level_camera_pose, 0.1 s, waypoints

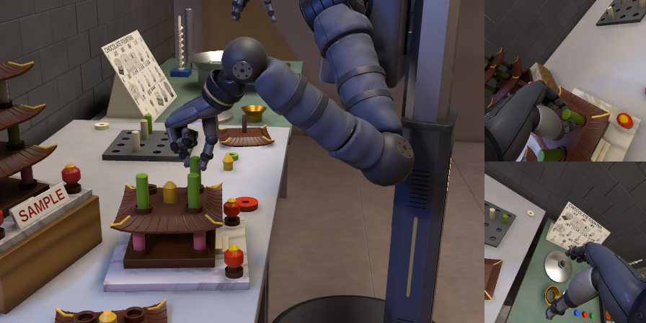R 36 224 1893, 0 100 0, -95 0 32, 96, tips 15 -12 123, 21 106 124, 4 106 125, -13 107 122, -28 104 102. L -85 376 1053, -2 100 1, 88 2 -47, 7, tips 16 -31 124, 16 -61 126, 6 -45 65, -10 -42 58, -22 -41 52. Base. Camera 540, 0 34 94, 100 0 0
R509556723500600500405500532096t500500500i500500500m500500500r500500500l500500500 L479594513498600501588502453007t500500500i500500500m500500500r500500500l500500500 B500500500

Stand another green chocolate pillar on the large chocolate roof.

L479593513498600501588502453014t500506500i499494500l501501501
